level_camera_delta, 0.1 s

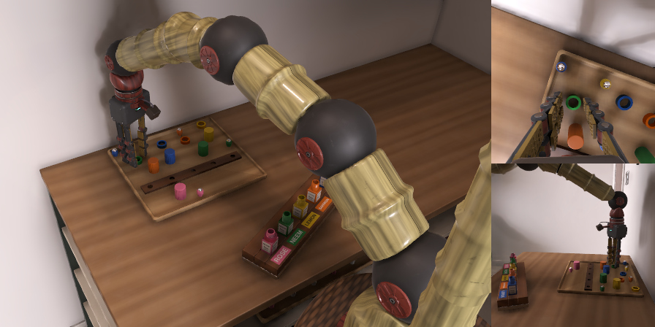R -251 842 1024, -1 100 0, 57 0 82, 35. Base. Camera 878, 3 65 76, 100 -4 0

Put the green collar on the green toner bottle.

R500505500500500500500 B500500500
